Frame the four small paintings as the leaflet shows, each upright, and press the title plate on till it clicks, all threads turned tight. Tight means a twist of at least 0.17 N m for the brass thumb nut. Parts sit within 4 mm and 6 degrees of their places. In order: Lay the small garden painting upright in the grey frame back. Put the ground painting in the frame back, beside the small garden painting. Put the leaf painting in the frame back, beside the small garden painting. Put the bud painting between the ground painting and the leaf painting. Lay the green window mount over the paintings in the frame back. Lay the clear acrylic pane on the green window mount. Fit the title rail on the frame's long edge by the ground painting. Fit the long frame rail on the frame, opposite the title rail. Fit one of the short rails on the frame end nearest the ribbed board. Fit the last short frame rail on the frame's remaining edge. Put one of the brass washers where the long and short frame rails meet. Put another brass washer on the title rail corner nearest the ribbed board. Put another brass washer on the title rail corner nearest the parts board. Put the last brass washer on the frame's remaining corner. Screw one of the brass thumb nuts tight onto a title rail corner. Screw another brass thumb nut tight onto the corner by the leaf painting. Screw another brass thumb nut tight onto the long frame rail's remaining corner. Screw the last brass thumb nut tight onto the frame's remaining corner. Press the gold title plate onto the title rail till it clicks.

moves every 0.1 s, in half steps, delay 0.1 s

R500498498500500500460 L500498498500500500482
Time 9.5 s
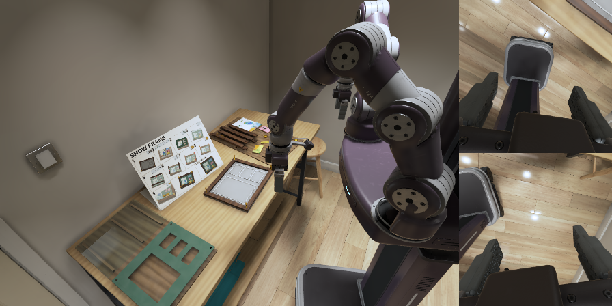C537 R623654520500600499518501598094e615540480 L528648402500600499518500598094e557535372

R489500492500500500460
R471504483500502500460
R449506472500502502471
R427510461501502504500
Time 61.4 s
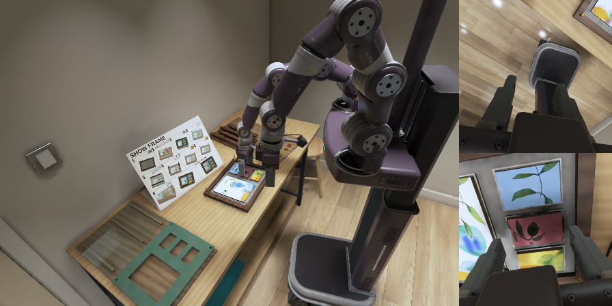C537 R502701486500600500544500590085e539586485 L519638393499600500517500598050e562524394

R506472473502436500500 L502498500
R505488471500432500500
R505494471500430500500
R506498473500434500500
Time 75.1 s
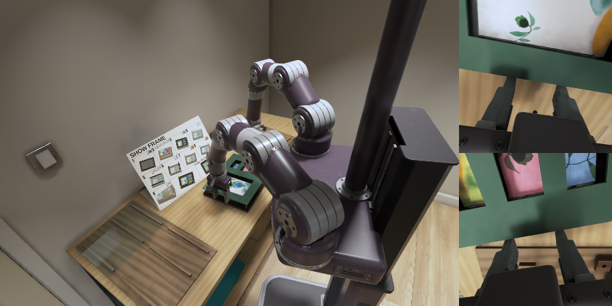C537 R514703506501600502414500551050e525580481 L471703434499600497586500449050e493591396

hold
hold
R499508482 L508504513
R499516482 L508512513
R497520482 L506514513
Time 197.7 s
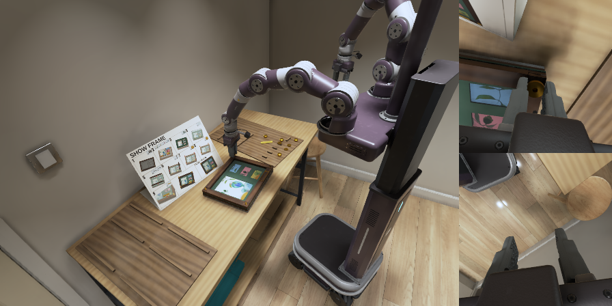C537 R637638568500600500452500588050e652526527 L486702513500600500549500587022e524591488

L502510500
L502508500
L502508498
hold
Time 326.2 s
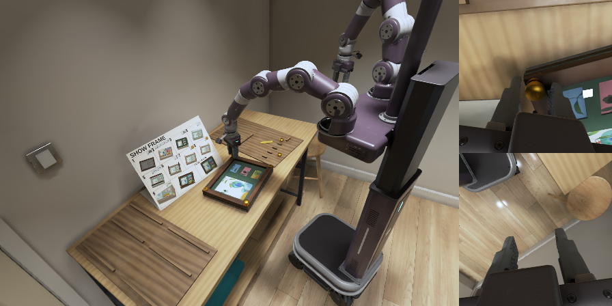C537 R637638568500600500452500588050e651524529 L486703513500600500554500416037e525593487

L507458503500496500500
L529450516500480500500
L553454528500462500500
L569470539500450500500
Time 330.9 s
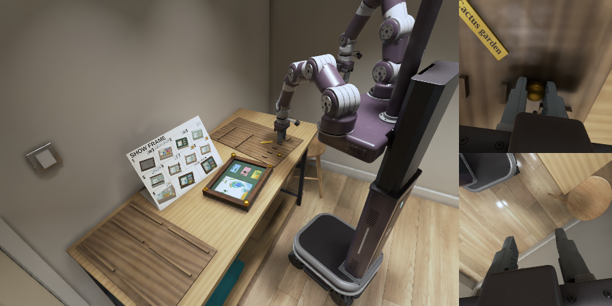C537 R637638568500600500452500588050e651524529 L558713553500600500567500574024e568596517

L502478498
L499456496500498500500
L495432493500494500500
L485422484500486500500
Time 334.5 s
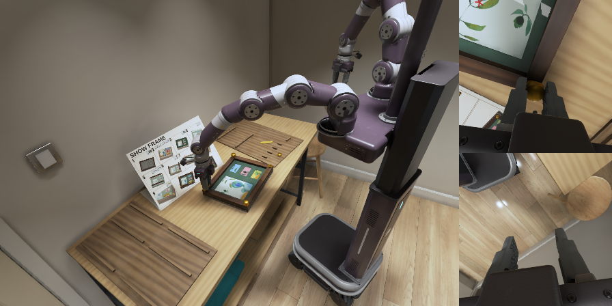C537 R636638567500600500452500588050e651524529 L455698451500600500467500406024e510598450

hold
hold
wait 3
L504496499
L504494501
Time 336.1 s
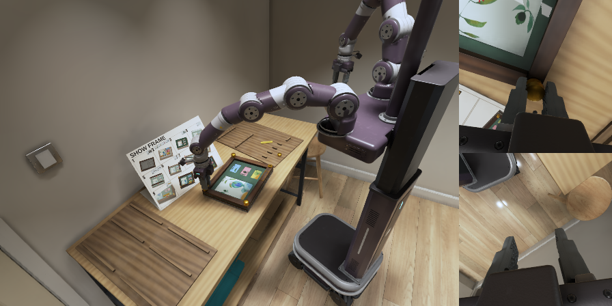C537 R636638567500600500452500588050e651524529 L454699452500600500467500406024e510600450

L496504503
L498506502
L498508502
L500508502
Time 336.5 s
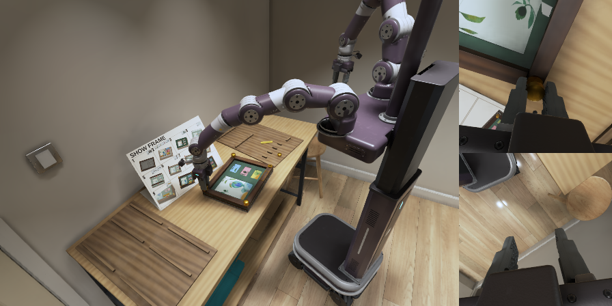C537 R636638567500600500452500588050e651524529 L452700453500600500467500406024e509603451

L502508500
L504506499
L502496500
hold
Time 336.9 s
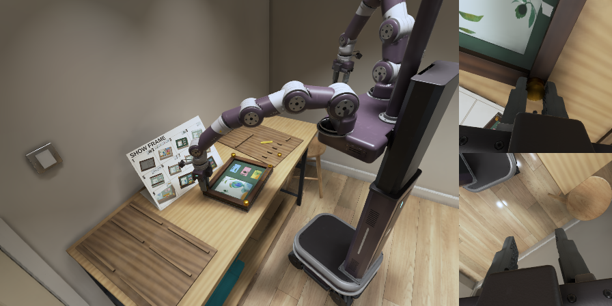C537 R637638567500600500452500588050e651524529 L452702453500600500467500406024e509605451

hold
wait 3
L502498500
L502498500500504500500
L502500500500524500500
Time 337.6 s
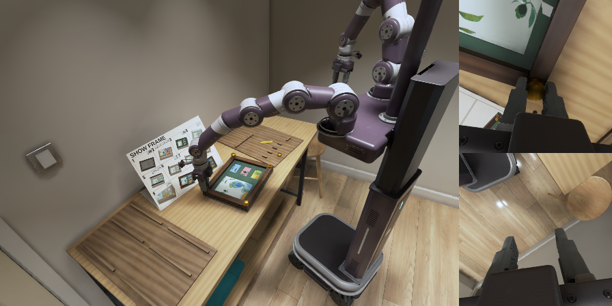C537 R636638567500600500452500588050e651524529 L452702453500600500467500406024e509605451

L502500500500550500500
L502500500500580500500
L502500500500602500500
L502500500500612500500
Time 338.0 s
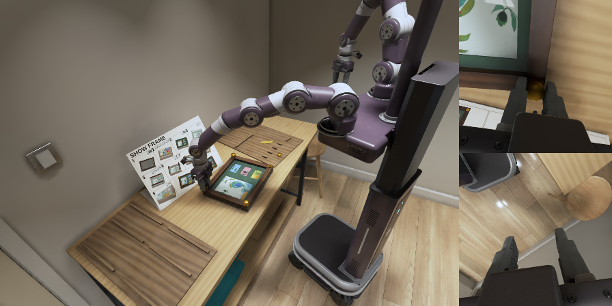C537 R637638567500600500452500588050e651524529 L452702453500600500435500424024e509606451

L502500500500614500500
L502500500500614500500
L502500500500614500500
L502500500498614500500
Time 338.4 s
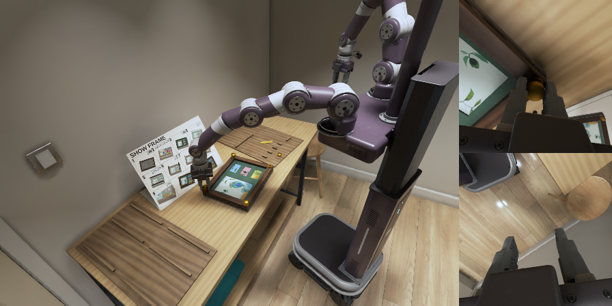C537 R636638567500600500452500588050e651524529 L452702453500600500400500500024e509606451

L504500499498614500500
L504500499500614500500
L504500499500614500500
L504500499498614500500
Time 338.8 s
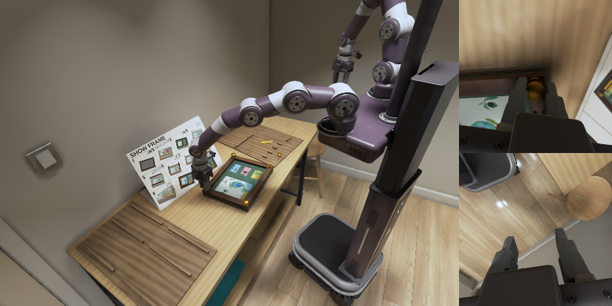C537 R636638567500600500452500588050e651524529 L452702453500600500436500577024e509605451

L504500499498614500500
L504500499498614498500
L504500499498614498500
L504500499498614500500
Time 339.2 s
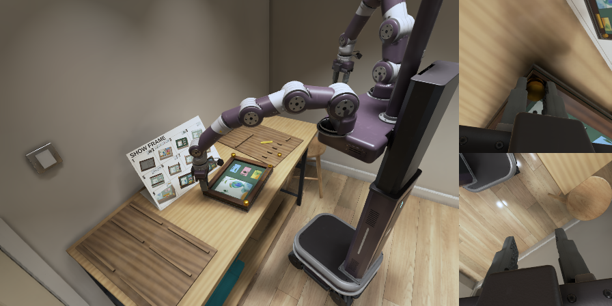C537 R636638567500600500452500588050e651524529 L452702453500600500508500600024e509605451

L504500499498612500500
L504500499498612500500
L504500497498614500500
L504500497498614500500
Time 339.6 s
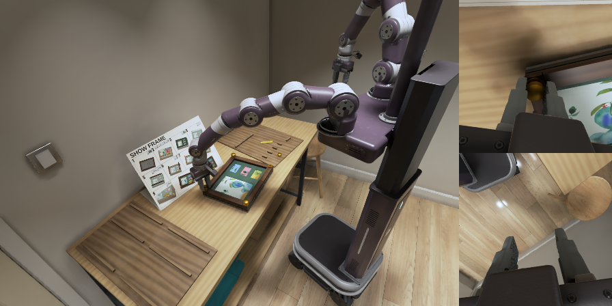C537 R636638567500600500452500588050e651524529 L452702453500600500587500549024e509605451

L504500497498614500500
L502500498498614500500
L502500500500614500500
L502500500500614500500
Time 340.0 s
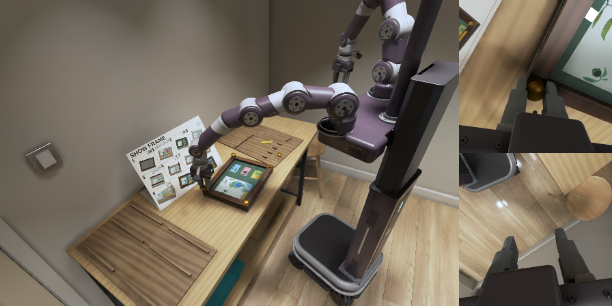C537 R636638568500600500452500588050e651524529 L452702453500600500597500474024e509605451

L502500498498610500500
L502500498498594502500
L502500498500572500500
L502498500500540500500
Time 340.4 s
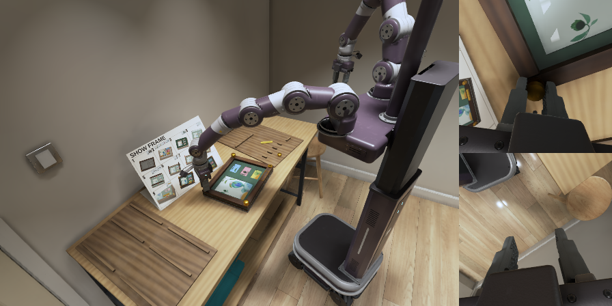C537 R637638567500600500452500588050e651524529 L452702453500600500538500408024e509605451

L502496500
L502494500
L502492500
hold
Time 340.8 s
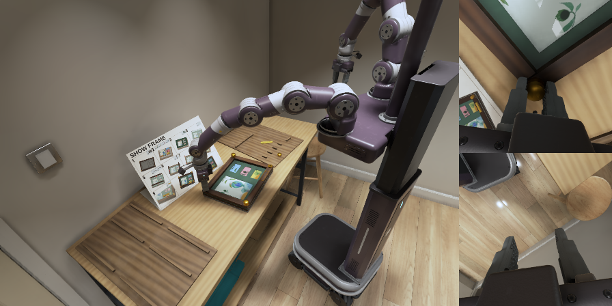C537 R636638567500600500452500588050e651524529 L452702453500600500521500402024e509605451

hold
hold
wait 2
L502494500500500500510
L502498500500496500500
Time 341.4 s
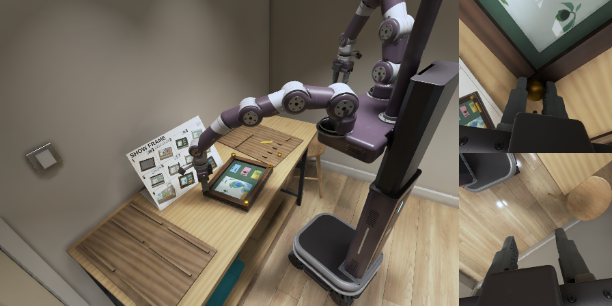C537 R636638567500600500452500588050e651524529 L452702453500600500521500402024e509604451

L502498500500476500500
L504500499500450500500
L502498500500420500500
L504498499500398500500
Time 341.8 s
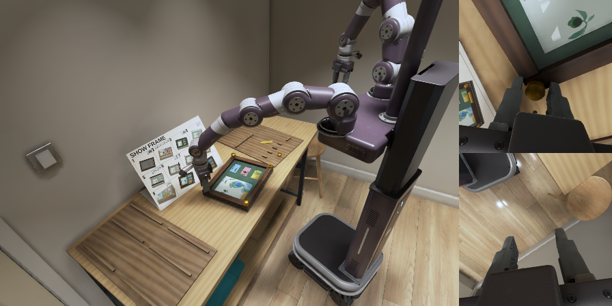C537 R636638567500600500452500588050e651524529 L452702453500600500547500412034e509605451

L504498499500388500500
L502498500500386500500
L502498500500386500500
L504498499500386502500
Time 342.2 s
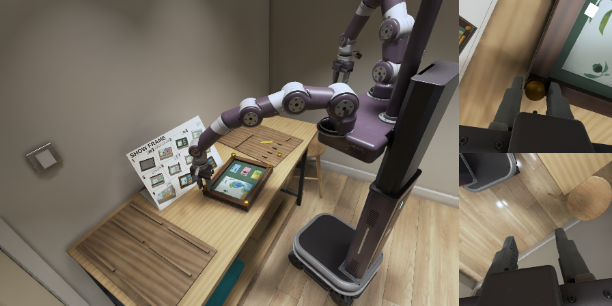C537 R636638567500600500452500588050e651524529 L452703453500600500598500478034e509605451

L504498499500386502500
L504496499502386500500
L502496500502386500500
L502496500500386500500
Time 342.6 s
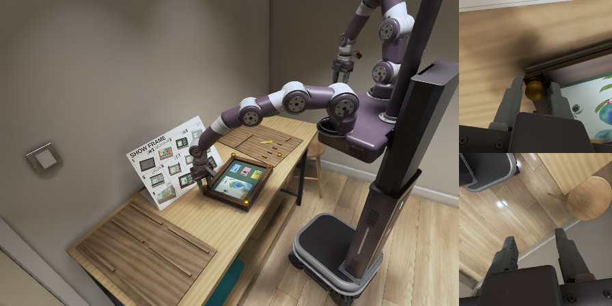C537 R636638567500600500452500588050e651524529 L452702453500600500579500561034e509605451

L502498500500386500500
L504498499502386500500
L504498499502386500500
L502496500500386500500
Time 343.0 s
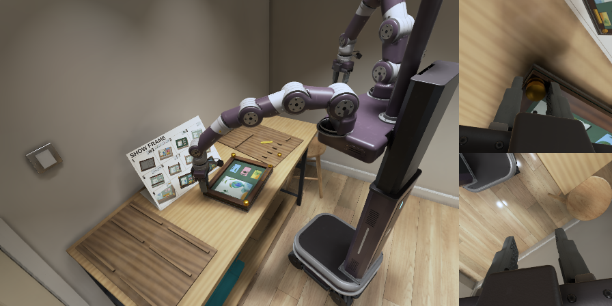C537 R636638567500600500452500588050e651524529 L452703453500600500503500600034e509605451

L502496502500386500500
L504498501502388502500
L504498499502388502500
L502498500500386500500
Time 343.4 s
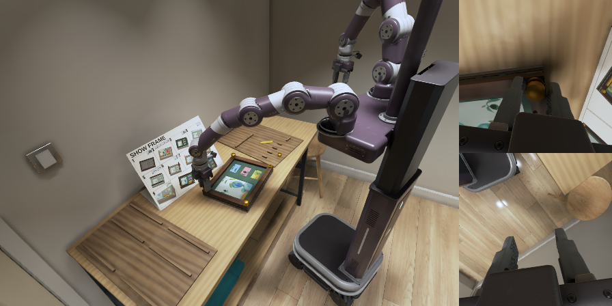C537 R636638567500600500452500588050e651524529 L452703453500600500425500566034e509605451

L502496500500386500500
L502498500500386500500
L502498500500386502500
L502498500500386502500
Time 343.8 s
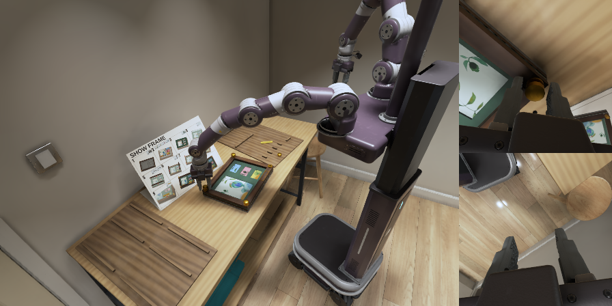C537 R636638567500600500452500588050e651524529 L452703453501600500401501484034e509605451

L502496500502386502500
L504496499502390500500
L504496499500406500500
L502498500500428500500
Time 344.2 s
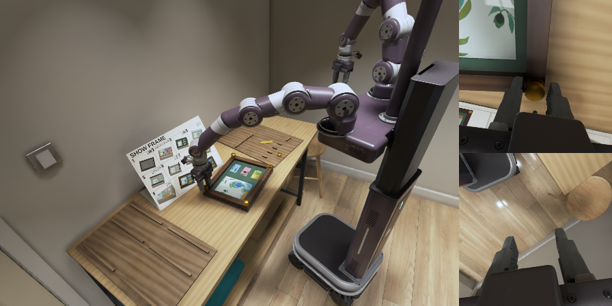C537 R636638567500600500452500588050e651524529 L452702453500600500439501421034e509605451

L502498500500460500500
hold
hold
hold
L502498502500500502482
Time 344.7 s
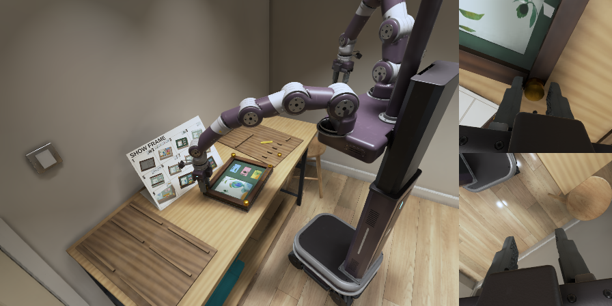C537 R636638567500600500452500588050e651524529 L452703453500600500469500405034e509605451

hold
L502496500500500500500
hold
hold
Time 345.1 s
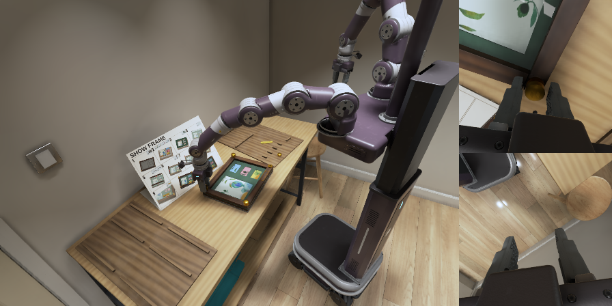C537 R636638567500600500452500588050e651524529 L452703453500600500469500405034e509605451

L504498499
hold
hold
L504498499500514500500
L504498499500536500490
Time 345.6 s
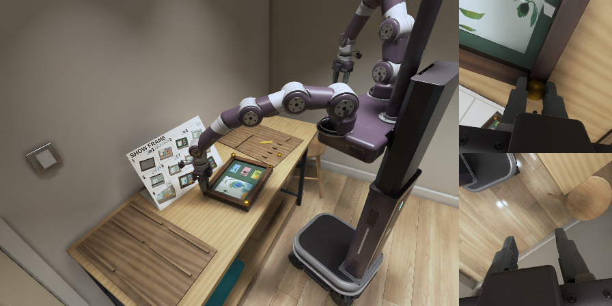C537 R636638567500600500452500588050e651524529 L452702453500600500469500405024e509605451

L504498499500564500500
L504498499498592500500
L504498499498608500500
L504498499500614500500e504510499
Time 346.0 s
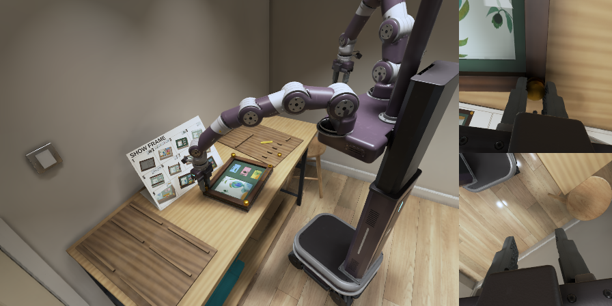C537 R636638567500600500452500588050e651524529 L452702453500600500429500429024e509605451

L504498499500614500500
L504498499498614500500
L504498499498614500500
L502498500498614500500
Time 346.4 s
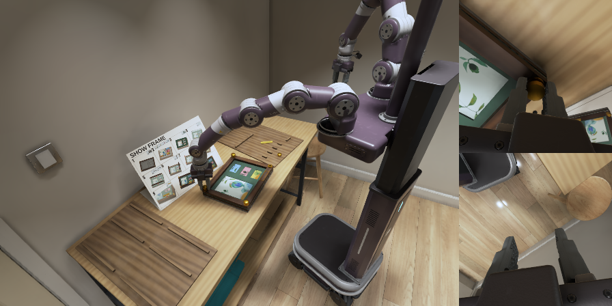C537 R636638567500600500452500588050e651524530 L452703453500600500400500509024e509605451

L502498500500614500500
L502498500500614500500
L502498500498614500500
L502498500498614500500
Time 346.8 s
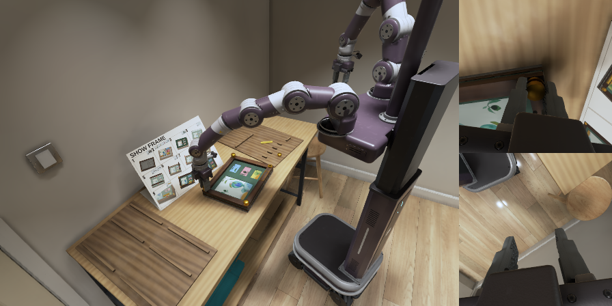C537 R636638567500600500452500588050e651524530 L452703453500600500444500583024e509606451

L502498500498614500500
L502498500498614500500
L502498500498614500500
L502498500498614500500
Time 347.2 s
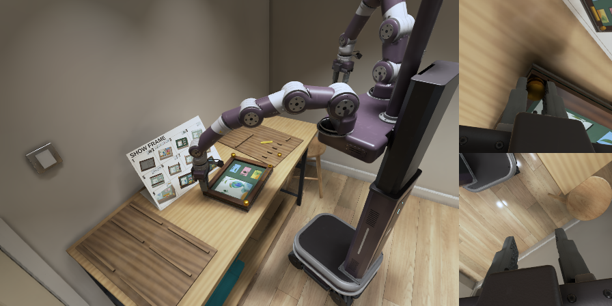C537 R636638567500600500452500588050e651524530 L452703453500600500528500596024e509606451

L502498500498614500500
L502498500498614500500
L502498500498614502500
L502498500500614502500
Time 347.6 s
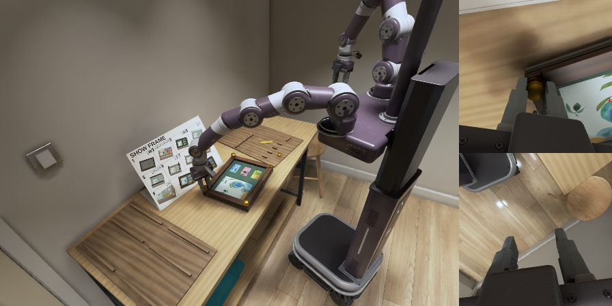C537 R636638567500600500452500588050e651524530 L452703453501600500592500540023e509606451

L502498500500614500500
L502498500498614500500
L502498500498614500500
L502498500500614500500
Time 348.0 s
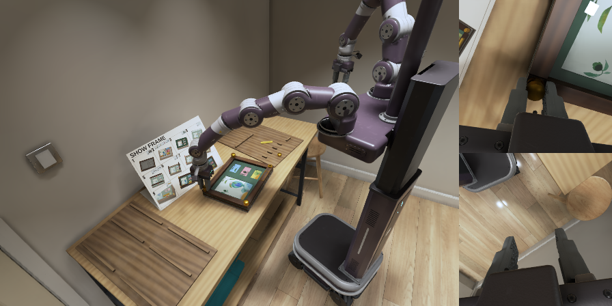C537 R636638567500600500452500588050e651524530 L452703453500600500589500455023e509606451

L502498500500604500500
L502498500500584500500
L504498499500556500500
L504498499500526500500
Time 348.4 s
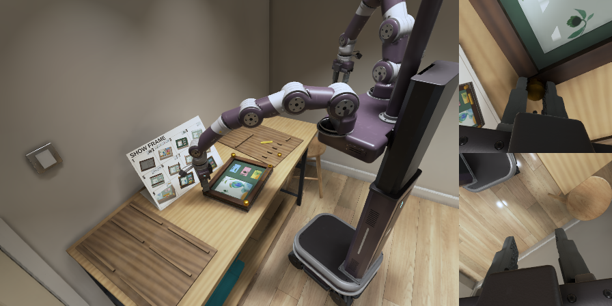C537 R636638567500600500452500588050e651524530 L452703453500600500532500405023e509606451

hold
hold
L504498499500498500510
hold
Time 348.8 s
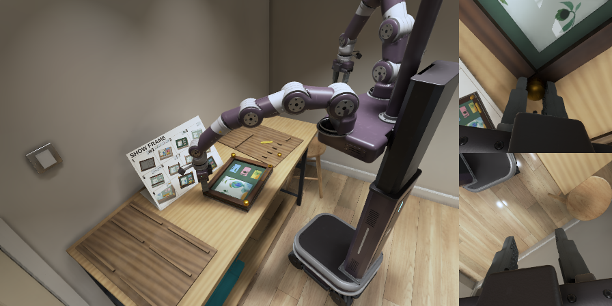C537 R636638567500600500452500588050e651524530 L452703453500600500521500402023e509606451

L502498500500500502500
hold
L502496500500496500500
L502496500500476500500
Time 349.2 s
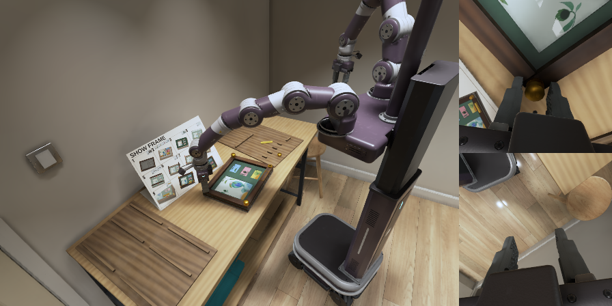C537 R636638567500600500452500588050e651524530 L452703453500600500521500402033e509605451

L502498500500450500500
L502498500500420500500
L502496500500398500500
L502496502500388500500
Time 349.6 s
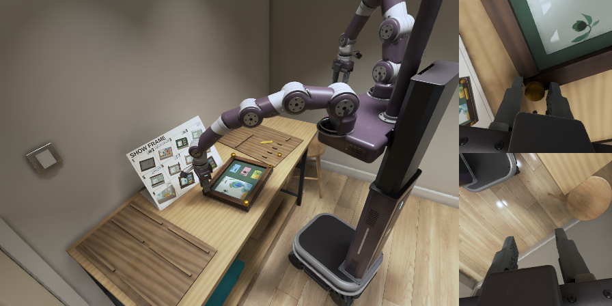C537 R636638567500600500452500588050e651524530 L452703453500600500556500417033e509606451

L504496501500386502500
L504498499500386502500
L502498500502386500500
L502498500502386500500
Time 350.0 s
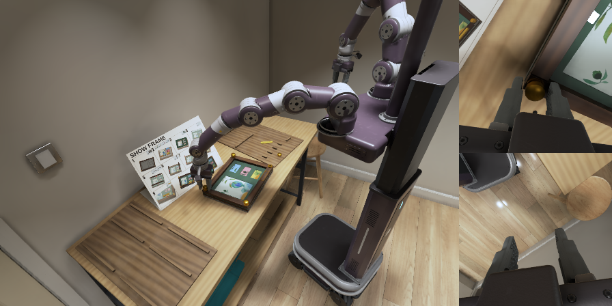C537 R636638567500600500452500588050e651524530 L452703453499600500599501489033e509605451

L504496499500386500500
L504496499500386500500
L502498500502386500500
L502498500502386500500
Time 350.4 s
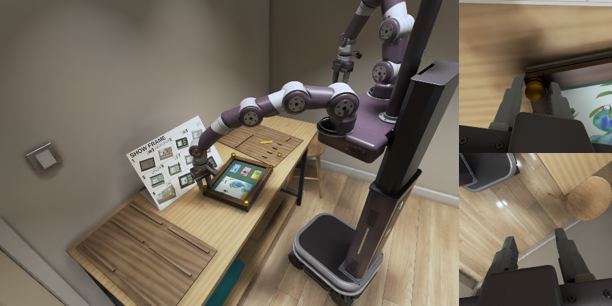C537 R636638567500600500452500588050e651524530 L452703453500600500572500570033e509605451

L502496500500386500500
L502496500500386500500
L502498500500386502500
L502498500500386502500
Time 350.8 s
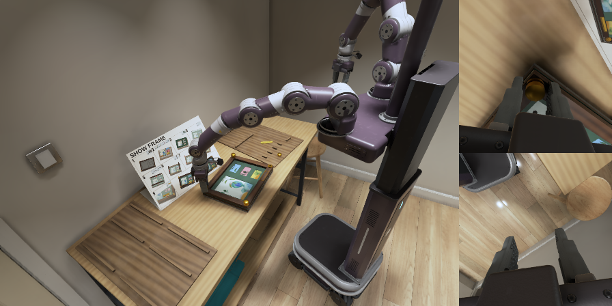C537 R636638567500600500452500588050e651524530 L452703453501600500492500600033e509606451

L504496499502388500500
L504496499502388500500
L502498500500386502500
L502498500500386502500
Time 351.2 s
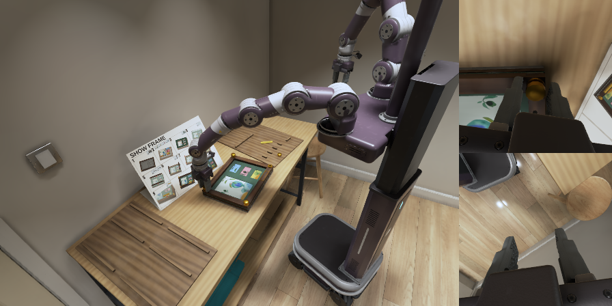C537 R636638567500600500452500588050e651524530 L452703453501600500425501566033e509605451

L502496502502386500500
L502496500502386500500
L502498500500386502500
L502498500500386502500
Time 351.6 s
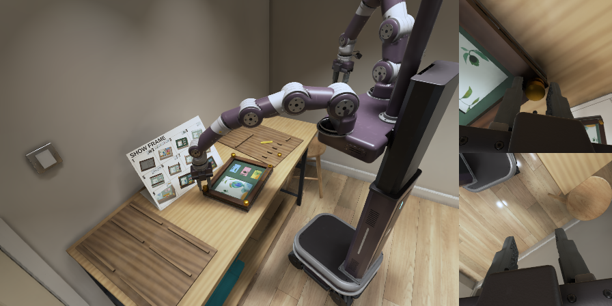C537 R636638567500600500452500588050e651524530 L452703453501600500403501474033e509606451

L504498499500390500500
L504498499500406500500
L502496500500428500500
L502496500500460500500
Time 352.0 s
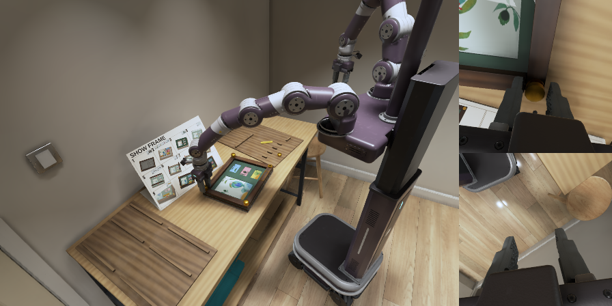C537 R636638567500600500452500588050e651524530 L452703453500600500446500416033e509605451

hold
hold
L502498502500500502482
hold
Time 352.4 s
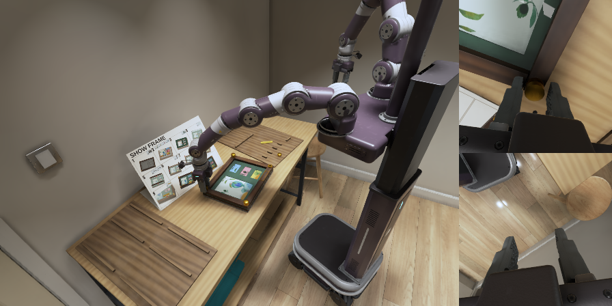C537 R636638567500600500452500588050e651524530 L452703453500600500469500405033e509605451

L504496499500500500500
hold
L504496499500504500500
L504496499500524500500
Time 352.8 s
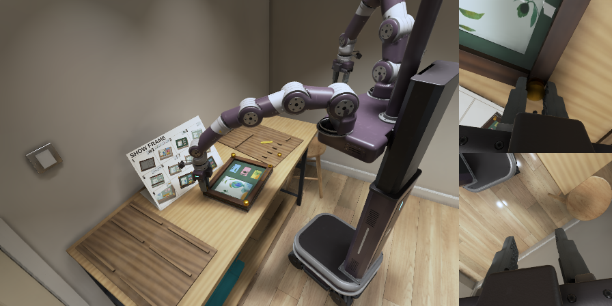C537 R636638567500600500452500588050e651524530 L452703453500600500470500405024e509605451

L504496499500550500500
L504496499500580500500
L504496499500604500500
L504496499498612500500
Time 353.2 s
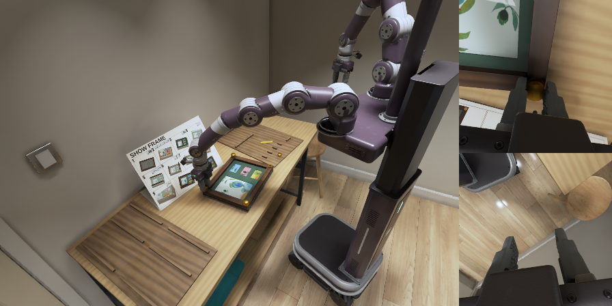C537 R636638567500600500452500588050e651524530 L452703453500600500437500423024e509605451

L504496499498614500500
L504498499498614500500
L504498499500614500500
L502498500500614500500
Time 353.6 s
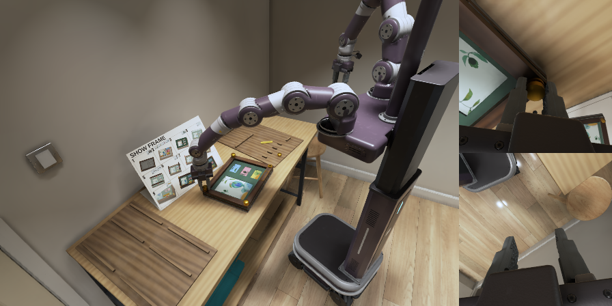C537 R636638567500600500452500588050e651524530 L452703453500600500400500499024e509605451

L502498500498614500500
L502498500498614500500
L502498500498614500500
L502498500498614500500e502508502
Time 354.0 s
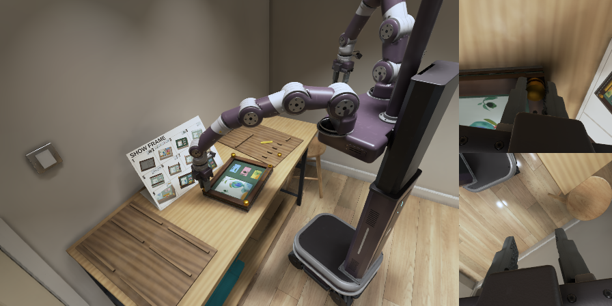C537 R636638567500600500452500587050e651524530 L452703453500600500435500576024e509605451

L502498500498614500500
L502498500498614500500
L502498500498614500500
L502498500498614500500
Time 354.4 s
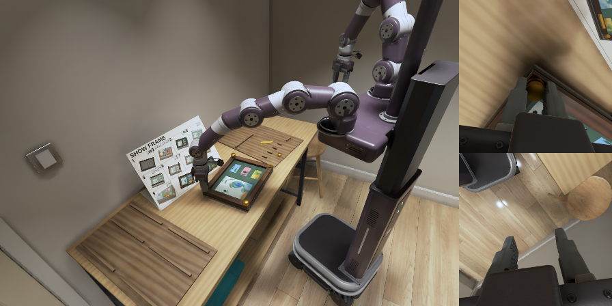C537 R636638567500600500452500587050e651524530 L452703453500600500518500598024e509606451

L502498500498614500500
L502498500498614500500
L502498500498614500500
L502498500498614502500
